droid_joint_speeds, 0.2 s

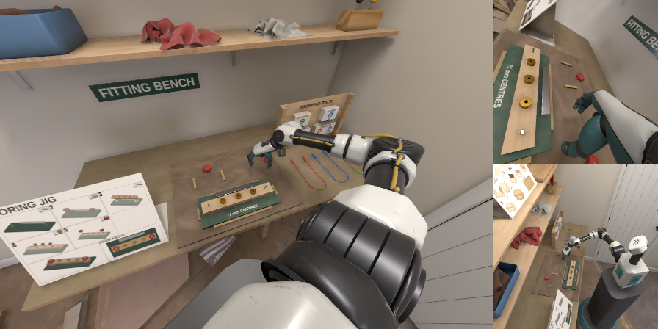R joints -14 78 101 95 -46 -32, 404 -470 132, -1 0 -100, 83 55 0, 65, tips 15 7 124, 24 87 125, 6 87 126, -10 40 66, -21 39 59. Torso joints 446. Base. Head -42 46. Camera 50 -61 699, 51 -46 -73, -68 -74 0

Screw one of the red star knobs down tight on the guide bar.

[0.27, -0.36, -0.27, -0.62, -0.12, 0.64, 0.31, 0.000, 0.000, 0.000, 0.000, 0.000, 0.000, 0.000, 0.000, 0.000, 0.000, 0.000, 0.000, 0.000, 0.000, 0.000, 0.000, 0.000, 0.000, 0.00, 0.00, 0.00]
